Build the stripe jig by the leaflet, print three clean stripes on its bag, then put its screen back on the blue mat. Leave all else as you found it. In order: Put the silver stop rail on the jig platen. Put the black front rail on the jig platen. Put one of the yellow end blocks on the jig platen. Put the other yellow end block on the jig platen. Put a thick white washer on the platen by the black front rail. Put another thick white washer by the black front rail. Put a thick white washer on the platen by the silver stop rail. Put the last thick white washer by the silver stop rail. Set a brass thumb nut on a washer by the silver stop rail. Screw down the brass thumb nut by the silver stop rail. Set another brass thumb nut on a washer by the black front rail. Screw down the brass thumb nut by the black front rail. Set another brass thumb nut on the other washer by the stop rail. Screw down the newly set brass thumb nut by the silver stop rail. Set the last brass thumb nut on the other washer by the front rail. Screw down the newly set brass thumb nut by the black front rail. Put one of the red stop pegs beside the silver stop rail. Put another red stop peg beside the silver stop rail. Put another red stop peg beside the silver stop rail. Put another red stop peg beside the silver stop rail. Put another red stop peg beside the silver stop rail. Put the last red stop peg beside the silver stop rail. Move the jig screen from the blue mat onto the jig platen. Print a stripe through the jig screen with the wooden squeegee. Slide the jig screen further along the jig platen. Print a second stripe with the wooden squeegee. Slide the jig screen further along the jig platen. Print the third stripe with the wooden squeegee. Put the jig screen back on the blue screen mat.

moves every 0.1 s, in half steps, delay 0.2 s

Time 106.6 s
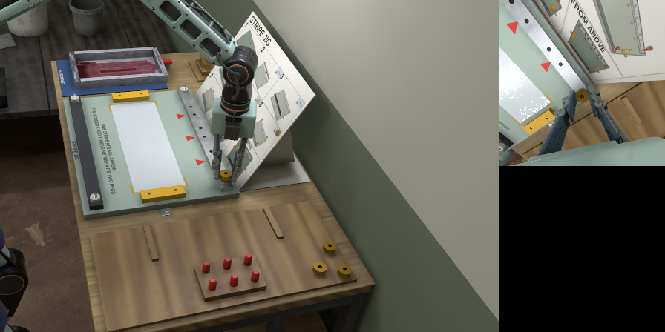C539 R510719513499600501599501485026e437603518

R500502492496616498500
R499502493497610500500e490530533
R499500493497596500500
R497500494497570500500
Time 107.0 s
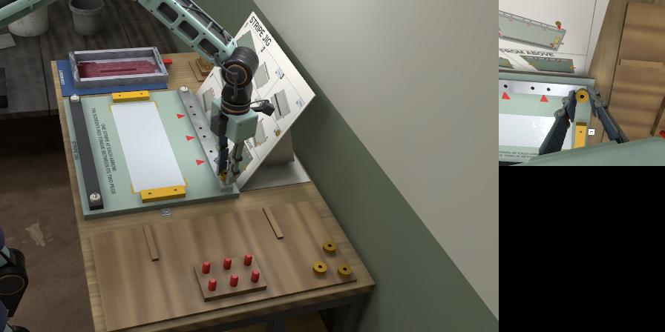C539 R511719513499600502553502415026e435607523

R497500494497538500500
R497500494497512500500
hold
hold
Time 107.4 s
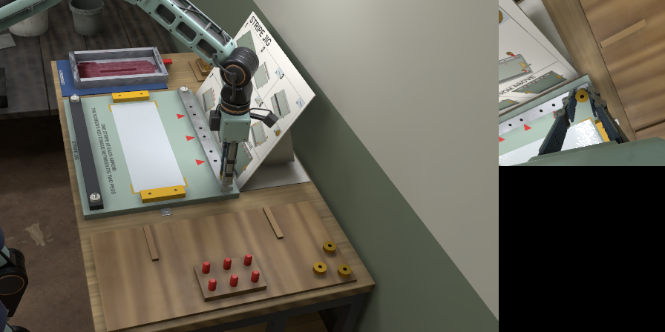C539 R511719513500600502513502401026e434611527

R497500494499498501512
hold
hold
hold
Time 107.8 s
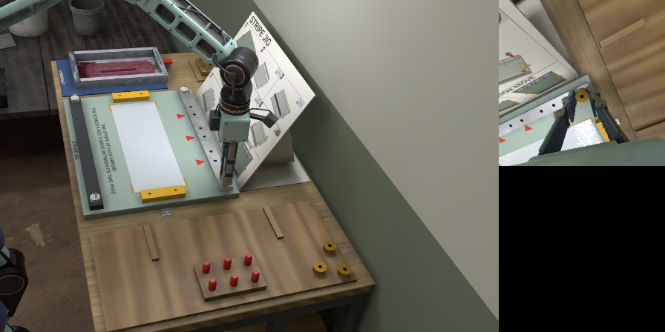C539 R511719513500600501513501401030e434611527

R500502500500496500500
R500502500500474500500
R500500500500448500500
R500500500501420501500e503490489
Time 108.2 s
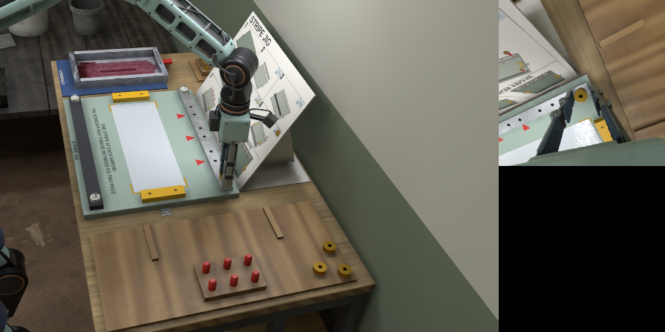C539 R510719512500600501516501401038e434611527

R500498500500400503500
R500500503500390503500
R500500500500390500500
R500500500500392500500
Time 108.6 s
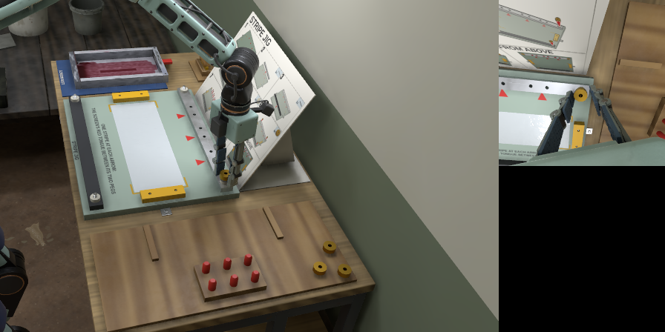C539 R510719512499600500572501431038e435608525

R500498500501390501500
R500500500501390501500
R501500499501390501500
R500500500500388503500e505488479
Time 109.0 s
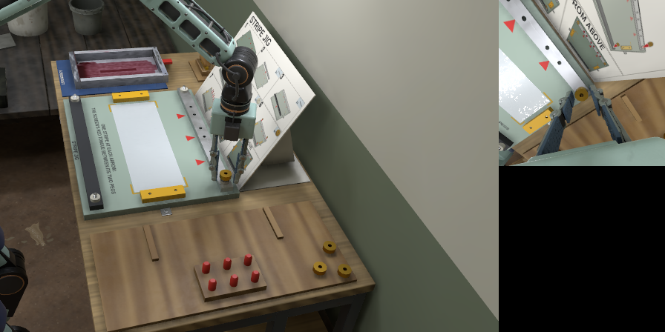C539 R510719512499600500600501506038e437604519

R501500501500390500500
R501500501500392500500
R500500500501390501500
R500500500500392503500
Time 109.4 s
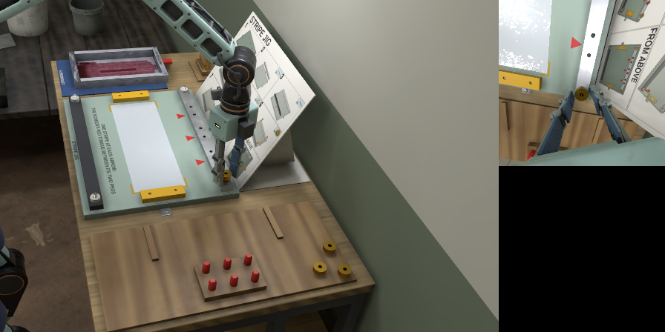C539 R510719512500600499562501578038e438601514

R500500500499390501500
R501500501500392500500
R499500501501392501500
R500500500501390501500
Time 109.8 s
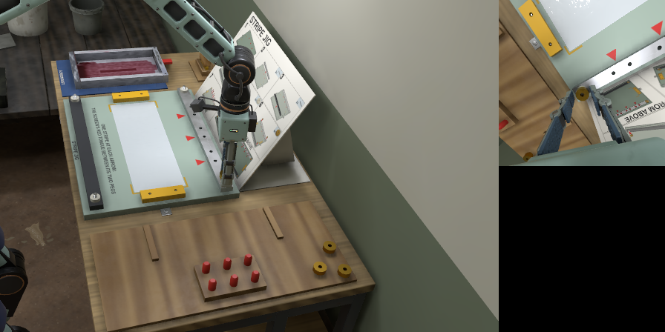C539 R511719512501600499484501599038e440598507

R500500500501388501500e507494469
R500500500500390500500
R500500503500390500500
R500498500500392500500
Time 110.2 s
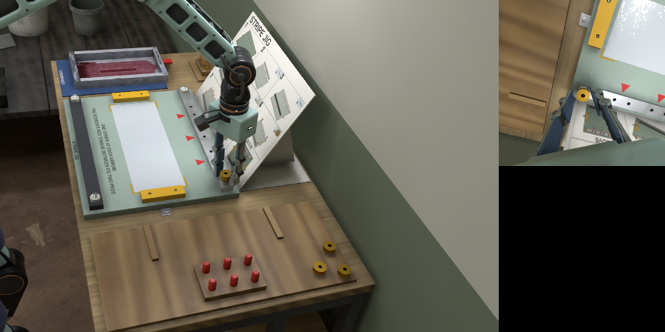C539 R510719512501600500416501555038e442596500

R501500499500390500500
R500500500499390501500
R499500501500390503500
R501500501501390501500
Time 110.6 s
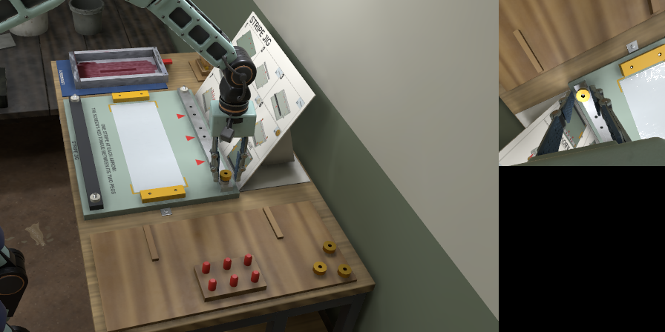C539 R511719512501600500403501475038e444595492

R501500499500392500500
R500500500500392500500
R499500501500396500500
R500502500500410500500
